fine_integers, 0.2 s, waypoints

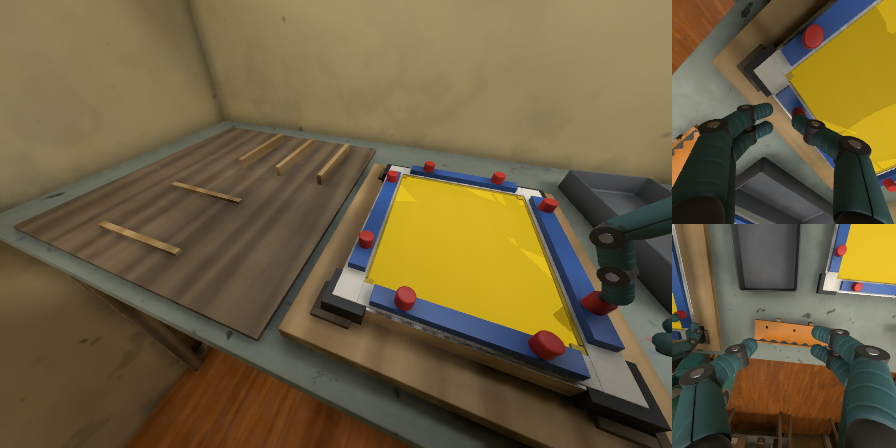R 333 -427 203, 0 0 -100, 1 -100 0, 60, tips 0 -39 145, 12 38 146, -12 38 146. L 326 -207 79, 2 1 -100, 76 65 2, 20, tips 0 17 142, 12 -20 146, -12 -20 146. Base. Head 12 41. Camera 189 18 248, 74 15 -66, 20 -98 0
33325,-42690,20344,31377,83,-42,5956,0,-3859,14515,1152,3805,14648,-1151,3809,14637,32587,-20748,7930,13175,28393,265,1978,0,1695,14222,1152,-1998,14634,-1151,-1987,14620,0,0,0,2011,7220

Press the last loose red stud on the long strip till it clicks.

33439,-42830,20316,31387,85,-40,5986,0,-3890,14518,1152,3794,14679,-1152,3799,14668,32587,-20748,6130,13128,28564,-118,2644,0,2402,14677,1152,-2029,14628,-1151,-1967,14619,12,1,0,2028,7045
